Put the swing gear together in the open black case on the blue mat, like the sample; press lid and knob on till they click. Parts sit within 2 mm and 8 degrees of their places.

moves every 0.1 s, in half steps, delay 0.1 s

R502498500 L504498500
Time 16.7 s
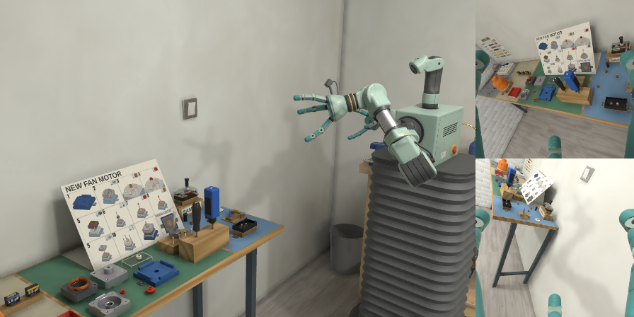C516 R639618810410507457457508590142t500418647i571541647m429541647e746659838 L553575644405529507507500600142t500582647i571459647m429459647e638607599

R502492500 L502492500
R502480500e500482500 L502480498e500482500
R504462498e500464500 L502460498e500464500
R504442498e500446502 L504442498e498446500
R504432498e498440504 L504432500e498436500
R502432500e495438506 L504432500e496436500
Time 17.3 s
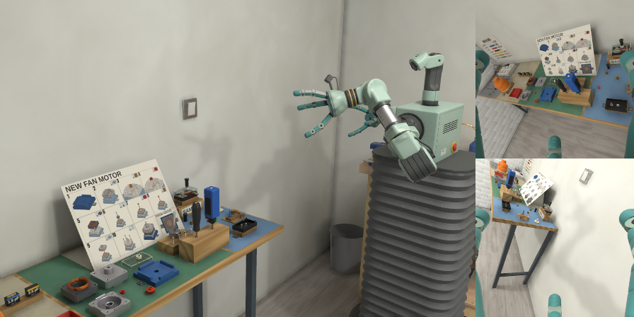C516 R639613810410507457457508590142t500418647i571541647m429541647e746655838 L553571644405529507507500600142t500582647i571459647m429459647e637602599

R502438500e498442502 L504438500e498440500
R502444500e500446500 L504442500e500446500
R502450498e502450496 L504448498e502450500
R504460498e507456491 L504458498e504460500
Le504474500
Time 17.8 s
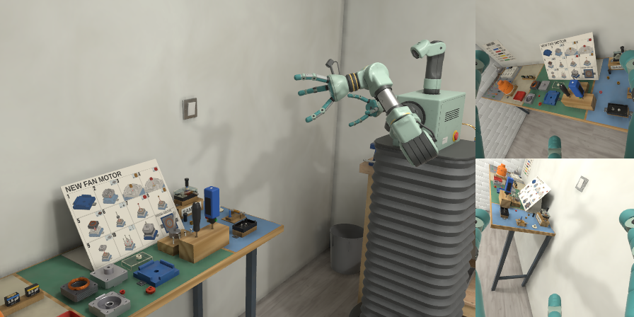C516 R639601810410507457458508590142t500418647i571541647m429541647e745642839 L553558644405529507507500600142t500582647i571459647m429459647e637590599

hold
hold
L502498500
hold
R502496500
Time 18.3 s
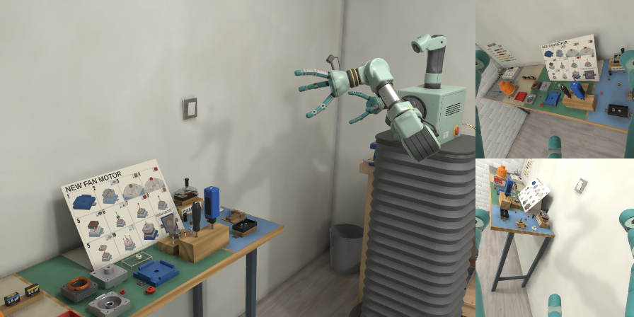C516 R639598810410507457457508590142t500418647i571541647m429541647e746639837 L553555644405529507507500600142t500582647i571459647m429459647e638587599

hold
hold
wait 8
B500501500
B501505501
B502510503
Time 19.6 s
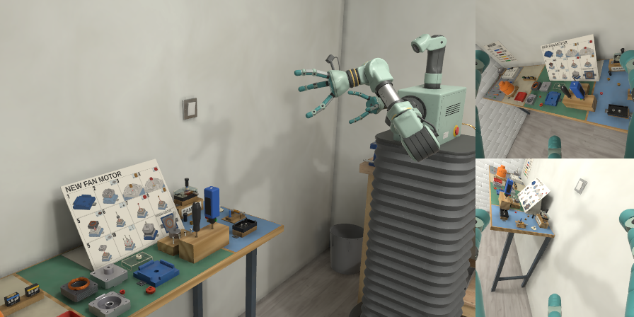C516 R639598810410507457457508590142t500418647i571541647m429541647e746639838 L553555644405529507507500600142t500582647i571459647m429459647e638587599

B502515504
B503520505
B503525506
B504530508
B505535509
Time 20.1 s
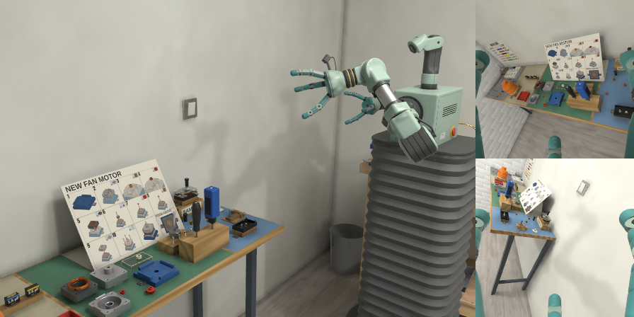C516 R632598805411507456456508590142t500418647i571541647m429541647e738639833 L548555638404529505505500600142t500582647i571459647m429459647e633587593

B506539509
B506543510
B506547512
B507551513
B508555514
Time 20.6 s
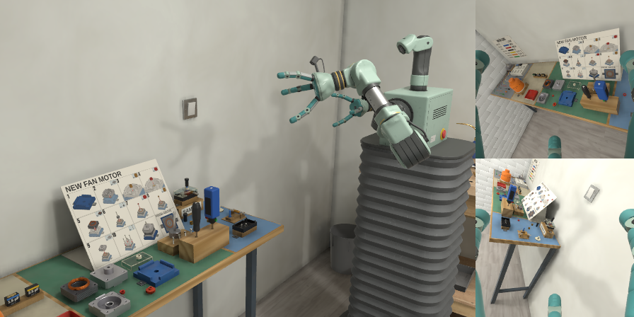C516 R614598790412507453453508588142t500418647i571541647m429541647e719639822 L536555620404529502502500600142t500582647i571459647m429459647e622587579

B508558514
B508561515
R526502525 B500500500
hold
hold
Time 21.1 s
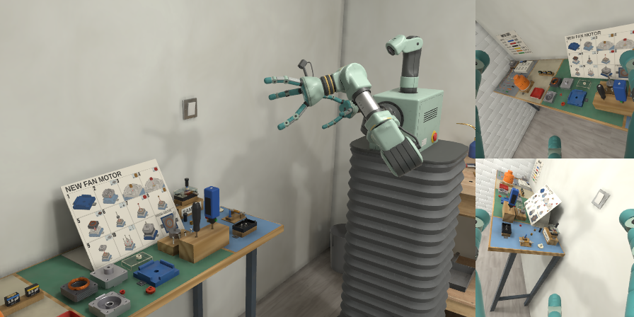C516 R603598780413507451452508587142t500418647i571541647m429541647e710639815 L528555609404529500500500600142t500582647i571459647m429459647e616586570

R484496480502500498500
hold
hold
hold
hold
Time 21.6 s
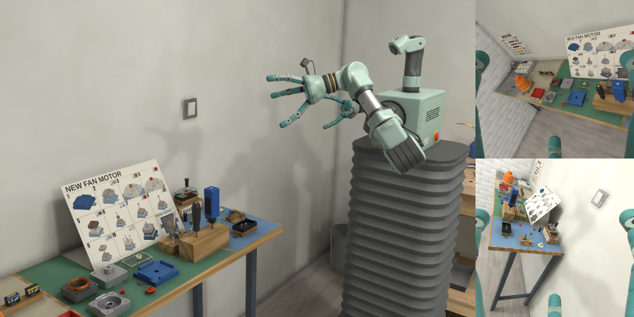C516 R603598780413508451452508587142t500418647i571541647m429541647e708639815 L528556608404529500500500600142t500582647i571459647m429459647e616587570

hold
hold
hold
hold
hold
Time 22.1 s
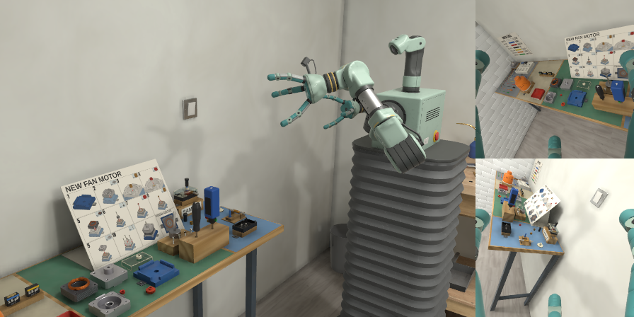C516 R604598781413508451452508587142t500418647i571541647m429541647e708639815 L529555609404529500500500600142t500582647i571459647m429459647e616587570

hold
hold
B499504500
B494514500
B486529500
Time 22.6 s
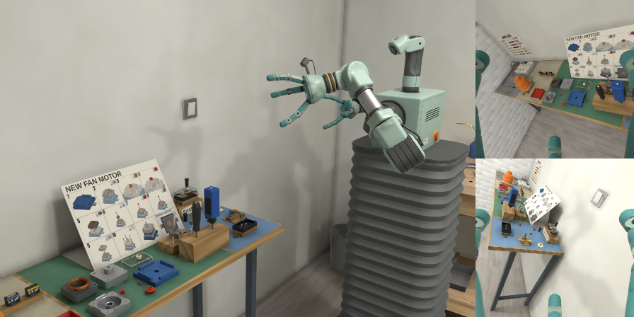C516 R603598781413508451452508587142t500418647i571541647m429541647e708639815 L528555609404529500500500600142t500582647i571459647m429459647e616587569

B480541500
B478545501
B480541501
B486529501
hold
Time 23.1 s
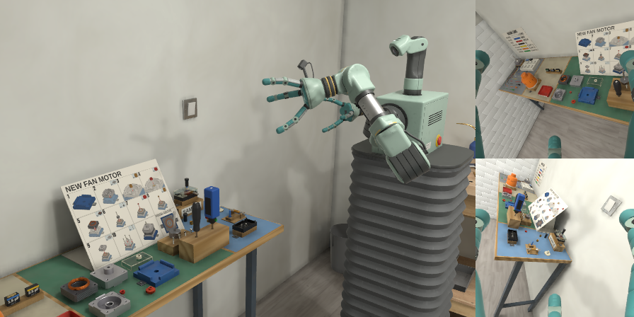C516 R598598759413508451451507587142t500418647i571541647m429541647e703639796 L523556587404529500500499600142t500582647i571459647m429459647e612587550

B500505501
B503507502
B504516504
B505523507
B506531509
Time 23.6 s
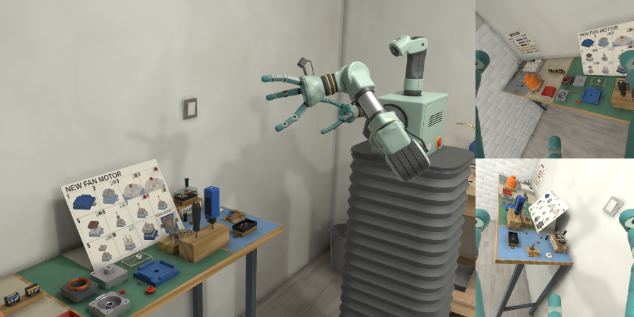C516 R596599759413507451451509587142t500418647i571541647m429541647e699639790 L523554587404529499500501600142t500582647i571459647m429459647e608587545

B507537511
B508542512
B510547513
B511551514
B512556516
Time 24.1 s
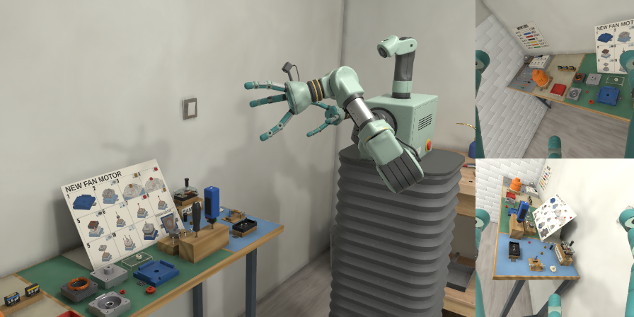C516 R577598740415508447448508585142t500418647i571541647m429541647e680639780 L510555565404529496496500600142t500582647i571459647m429459647e599587531

B512560517
B512565518
B512568519
B513570520
B514571521
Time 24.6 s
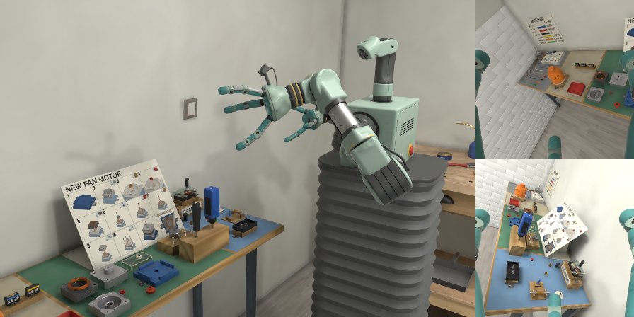C516 R550598716419508442443508582142t500418647i571541647m429541647e650639761 L493555538405529490490500599142t500582647i571459647m429459647e584587507

B514572521
B514573521
B514573520
B514572520
B514570520
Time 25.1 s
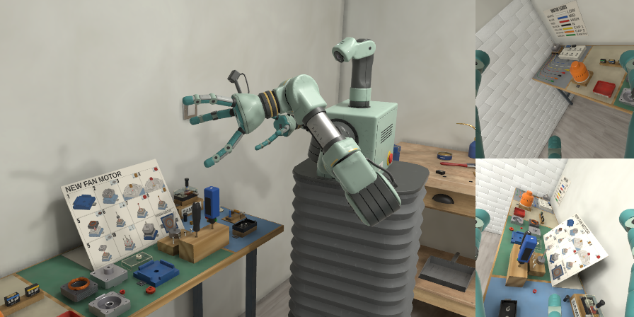C516 R517598681423508436437508577142t500418647i571541647m429541647e610639731 L474555499406529483482500598142t500582647i571459647m429459647e566587473

B513568520
B513566519
B512563518
B512559517
B511554515
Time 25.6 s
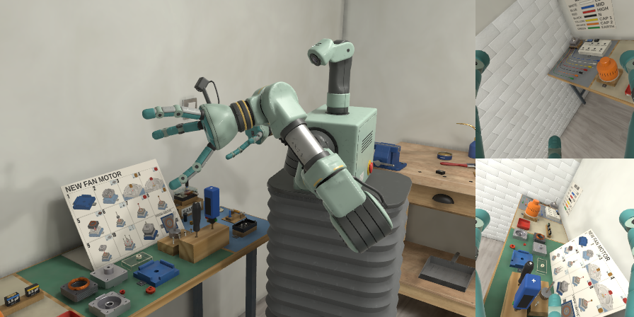C516 R493598652427508432432508573142t500418647i571541647m429541647e587639711 L462555467407529477476500597142t500582647i571459647m429459647e556587451

B510550514
B509544512
B508539511
B507533509
B505527508
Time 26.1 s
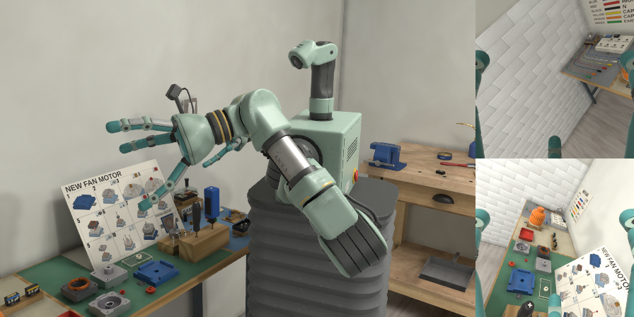C516 R476598628431508428429508570142t500418647i571541647m429541647e567639692 L453556442408529473472500596142t500582647i571459647m429459647e548587430

B504520506
B503514504
hold
hold
hold
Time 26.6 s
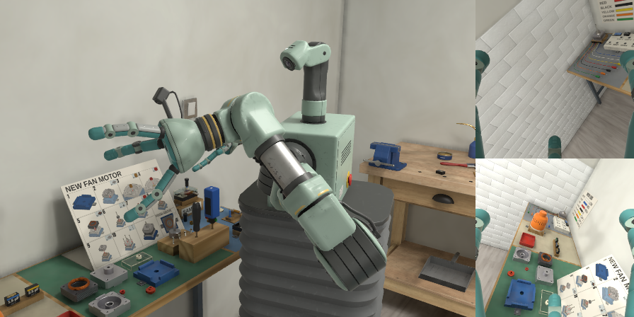C516 R469598619432508427428508569142t500418647i571541647m429541647e559639684 L449556432409529471470500595142t500582647i571459647m429459647e545587422

hold
hold
hold
hold
hold
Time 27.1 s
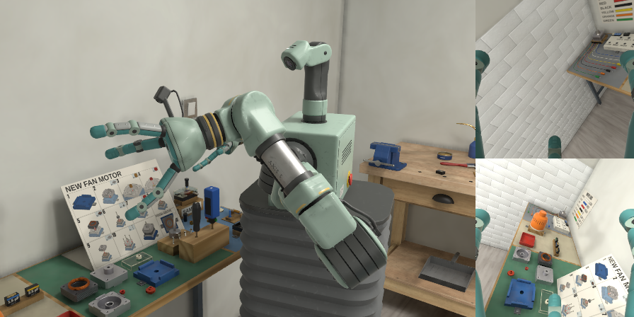C516 R470598620432508427428508569142t500418647i571541647m429541647e559639684 L450555433409529471470500595142t500582647i571459647m429459647e545587422

hold
hold
R505500527495502489500t500506500i495497500m505497500
R507504549492502477500t500512500i490494500m510494500
R508512567488504463500i490494500m510494500
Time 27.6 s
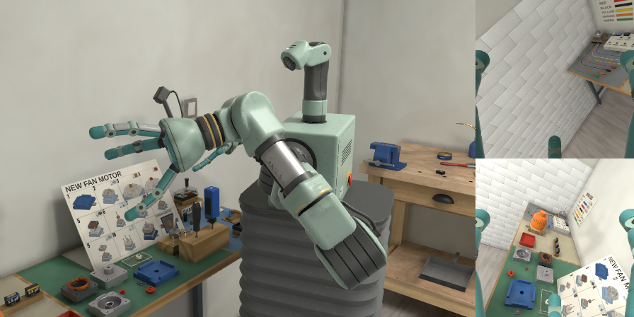C516 R470598620432508427428509569142t500419647i570540647m430540647e559639684 L450555433409529471470500595142t500582647i571459647m429459647e545587422

R508518567486506458500t500509499i491495499m509495499
R508524563486508454500t500506500i491495500m509495500
R508526559486508454500t500506500i490495500m510495500
R508526557486510454500t500506500i490494500m510494500
R508524559486512454500t500507500i490494500m510494500
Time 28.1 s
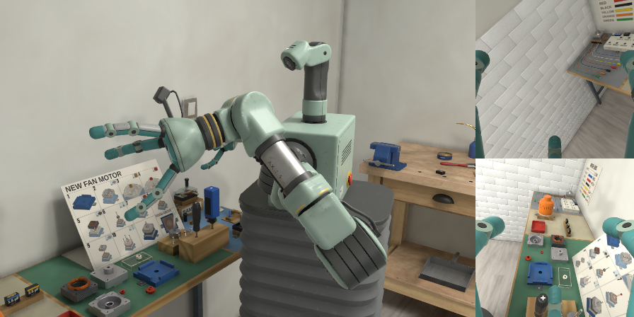C516 R471603633433521429437535569112t500434647i554531647m446531647e565631690 L450555433409529471470500595142t500582647i571459647m429459647e545587422

R506526559486514454500t500507500i490494500m510494500
R506526559486514456500t500508500i490494500m510494500
R506526557486514456500t500508500i490494496m510494496
R508526557486516456500t500509500i490494492m510494492
R508524559488518457500t500509500i490494489m511494488
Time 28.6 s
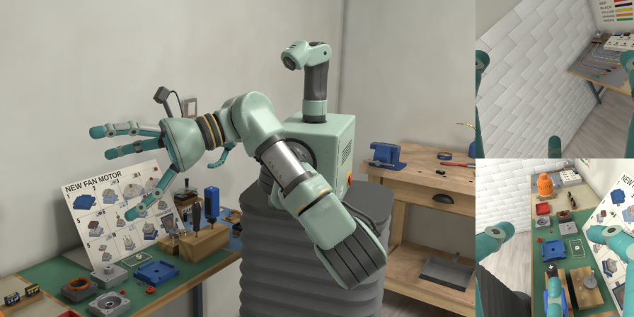C516 R471609645436535432459559569081t500445647i539523646m460523646e569623694 L450555433409529471470500595142t500582647i571459647m429459647e545587422

R508526559488520457500t500510498i490494489m510494489
R506526557488520457500t500512493i490494493m510494493
R506526557488520457500t500512489i491495496m509495497
R506526557490522459500t500512488i492495499m506497499
R506526559490524459500t500511492i495497500m505497500
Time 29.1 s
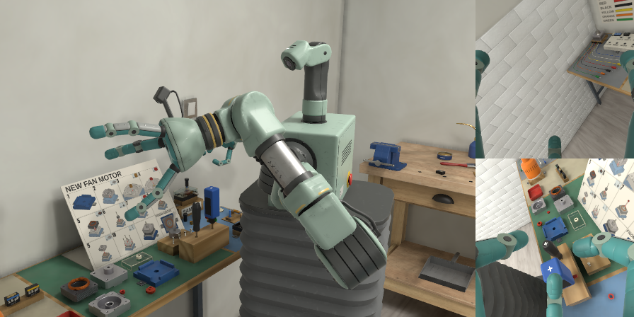C516 R473615658441549436489574567046t500462641i524514633m476514633e571615697 L450555433409529471470500595142t500582647i571459647m429459647e545587422

R506526557492526459500t500508496i495498500m504497500
R506526557492526459500t500506499i497499500
R507526555492526461500t500505500
R507528555492528461500t500505500
R507528555492530461500t500503499i499499499m501500499
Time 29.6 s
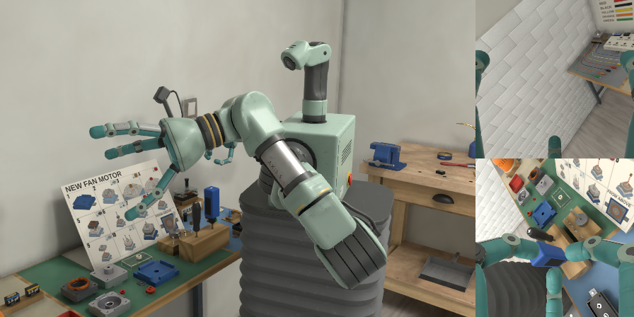C516 R474622671447563443526576560028t500476633i517510633m482510633e570609700 L450555433409529471470500595142t500582647i571459647m429459647e545587422

R506528557494530461500t500504498i495497497m505498497
R506530557494530463500t500502500i500499500m501500500
R507530555495532465500t500502499i497498498m504498498
R507532553495534465500t500501501i503501501m498501501
R507530553495534465500m498501501
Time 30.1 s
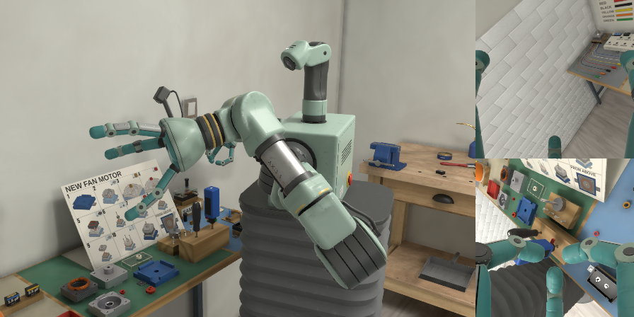C516 R474629682453573450555568548021t500480632i515509632m485509632e568606701 L450555433409529471470500595142t500582647i571459647m429459647e545587422

R505532553497534466500t500500501
R505532553497534466500i501501501
R505534553499536468500
R505534551499536468500
R505536551501538470500
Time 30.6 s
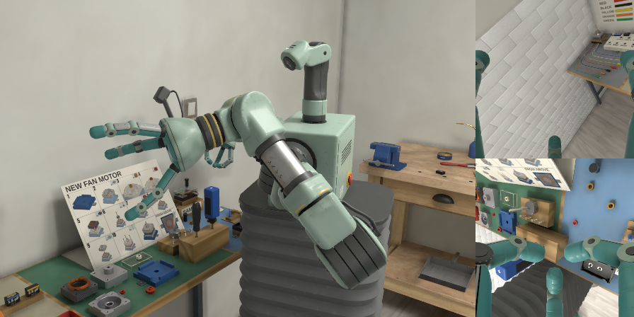C516 R475636693461582459580552530024t500480633i517510632m483510632e564604701 L450555433409529471470500595142t500582647i571459647m429459647e545587422

R505536549501538470500
R505538549501540470500
R505538547501540470500
R505540547503540472500
R506540545505540474500
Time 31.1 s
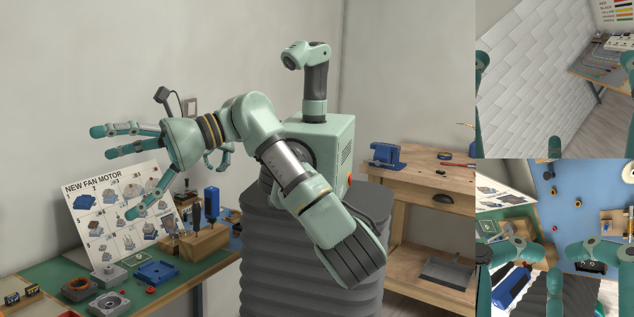C516 R476644704470590468594533505024t500480633i517510632m483510632e559604701 L450555433409529471470500595142t500582647i571459647m429459647e545587422

R506542545507540475500e471514493
R504544543507542475500e469518491
R504548541507542475500e467516491
R504550539508542477500
R504550539508542479500
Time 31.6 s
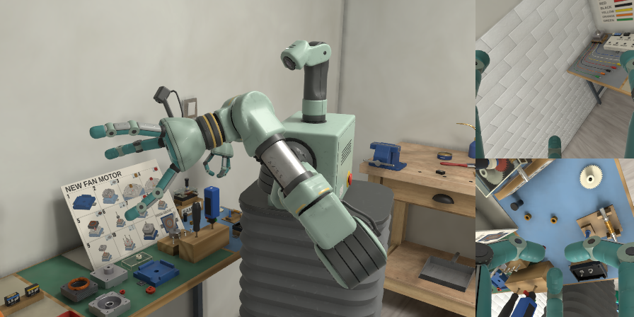C516 R477654714480596479596515478024t500480633i517510632m483510632e553606700 L450555433409529471470500595142t500582647i571459647m429459647e545587422

R502548536510542479500
R502550536510544481500
R503552534512544481500
R505554533512544481500
R505556529512544483500e463512490
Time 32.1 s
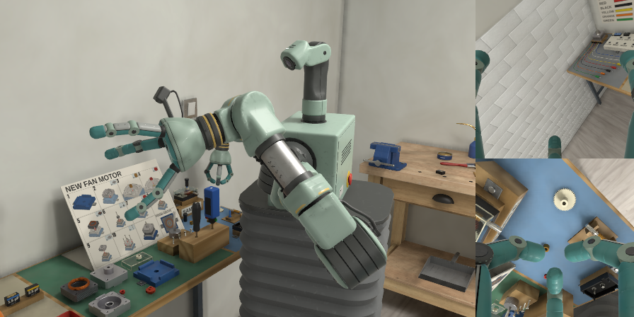C516 R478666723491599491585503447024t500480633i517510632m483510632e545610697 L450555433409529471470500595142t500582647i571459647m429459647e545587422

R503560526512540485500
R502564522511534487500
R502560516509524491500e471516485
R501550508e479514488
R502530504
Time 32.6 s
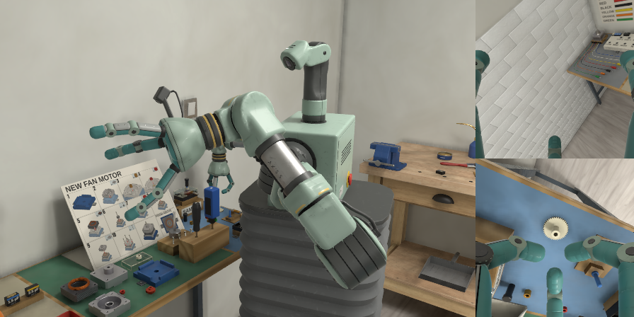C516 R478678728499600498570499428024t500480633i517510632m483510632e540612695 L450555433409529471470500595142t500582647i571459647m429459647e545587422

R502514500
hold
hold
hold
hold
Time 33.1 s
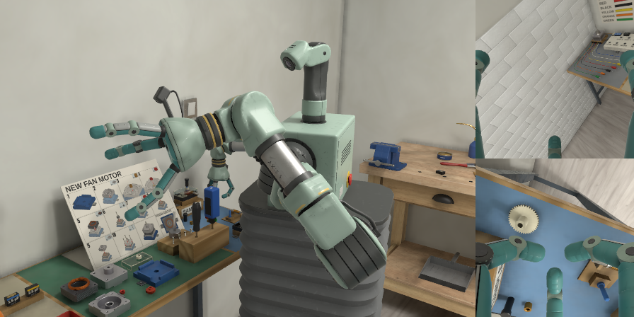C516 R478683728500600500568500427024t500480633i517510632m483510632e539614694 L450555433409529471470500595142t500582647i571459647m429459647e545587422

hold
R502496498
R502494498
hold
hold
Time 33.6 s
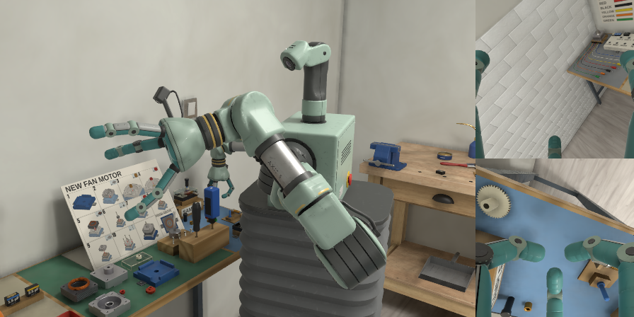C516 R478682728500600500568500427024t500480633i517510632m483510632e539613694 L450555433409529471470500595142t500582647i571459647m429459647e545587422

hold
hold
R496480496507496507500
R493464489515492514500
R489456485524486520500
R490462483528484523500
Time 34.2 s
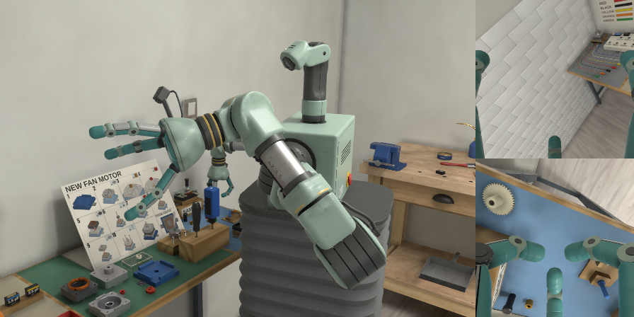C516 R477679728496600504570506429024t500480633i517510632m483510632e545613696 L450555433409529471470500595142t500582647i571459647m429459647e545587422

R488470483532482523500
R488474483534482523500
R486476483534482523500
R486478481534482523500
R486478481536482524500
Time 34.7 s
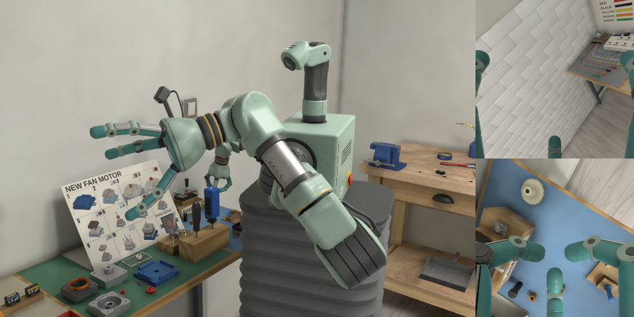C516 R474673725478594525575533443024t500480633i517510632m483510632e557614698 L450555433409529471470500595142t500582647i571459647m429459647e545587422

R486478481536482522500
R486476481530486519500
R484476482525488514500e510486505
R480474482519490510500e497458514
R483478484515492508500e486432521
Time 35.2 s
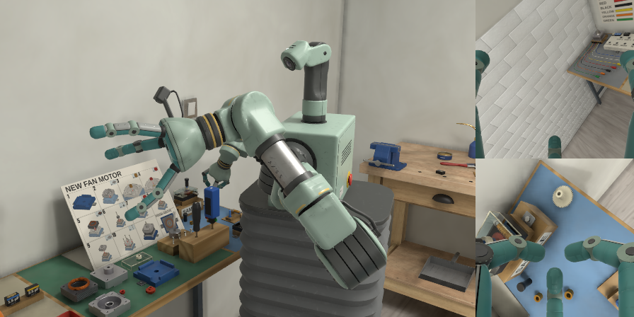C516 R470669722463583541574553459024t500480633i517510633m483510632e562614698 L450555433409529471470500595142t500582647i571459647m429459647e545587422

R491484489510496505500e488444517
Re495466510
hold
hold
hold
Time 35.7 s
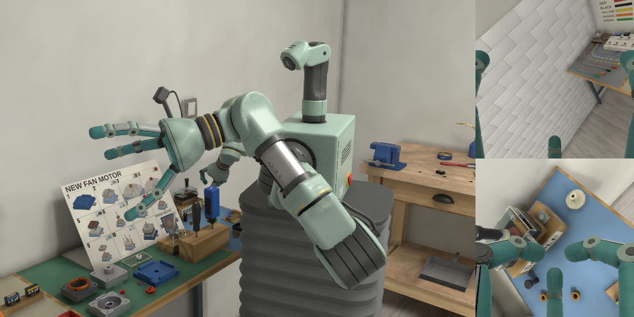C516 R468667720459579546574558466024t500480633i517510633m483510632e561605701 L450555433409529471470500595142t500582647i571459647m429459647e545587422

hold
B501496500
B502484501
B505468501
B507455501
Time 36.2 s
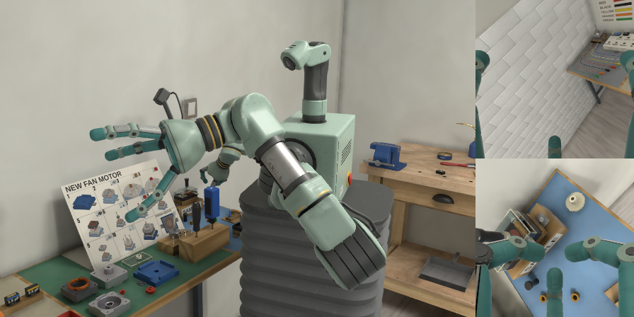C516 R468665722459579546574558466024t500480633i517510632m483510632e561605703 L450556434409530471470499595142t500582647i571459647m429459647e546587424

B508447501
B508444502
B508448502
B507458501
B504473500
